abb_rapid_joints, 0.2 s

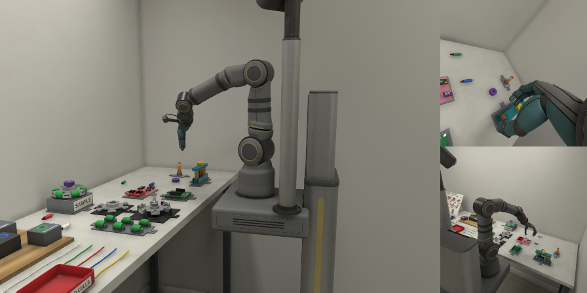R joints 19 -9 7 124 -40 50 80, 390 -155 186, 0 0 -100, 34 -94 0, 44, tips 13 11 105, 20 67 105, 5 68 105. Torso joints 492. Base. Camera -125 1271 436, 24 -96 -16, -97 -24 0
MoveAbsJ [19.3,-8.8,6.7,124.2,-39.7,50.2,79.7], vmax, fine, tool0;
g_MoveTo 43.8;
Set_thumb [12.7,11.0,104.6];
Set_index [19.7,67.2,105.3];
Set_middle [5.2,67.6,105.3];
Set_torso [492.2];
Set_base [0.0,0.0,0.0];

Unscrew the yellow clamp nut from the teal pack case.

MoveAbsJ [23.1,-2.8,4.3,121.9,-43.1,50.8,87.7], vmax, fine, tool0;
g_MoveTo 44.3;
Set_thumb [12.8,10.6,104.6];
Set_index [19.6,67.4,105.3];
Set_middle [5.2,67.8,105.4];
Set_base [0.1,0.0,0.0];
